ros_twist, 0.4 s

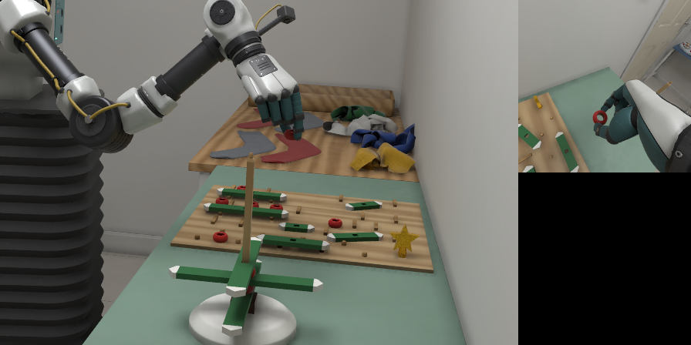R 575 -462 254, 32 14 -94, 40 -92 0, 13, tips 15 26 124, 15 63 125, 7 45 62, -10 43 56, -22 42 51. Base. Camera 455 -1664 513, 5 96 -27, 100 -4 5

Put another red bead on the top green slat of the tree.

twist: {linear: {x: -0.090, y: -0.186, z: 0.094}, angular: {x: 0.00, y: 0.01, z: -0.46}}
gripper: {position: 0.000}
thumb: {thumb_x: 0.000, thumb_y: 0.000, thumb_z: 0.000}
index: {index_x: 0.000, index_y: 0.000, index_z: 0.000}
middle: {middle_x: 0.000, middle_y: 0.000, middle_z: 0.000}
ring: {ring_x: 0.000, ring_y: 0.000, ring_z: 0.000}
little: {little_x: 0.000, little_y: 0.000, little_z: 0.000}
cmd_vel: {linear: {x: 0.000, y: 0.000}, angular: {z: 0.000}}
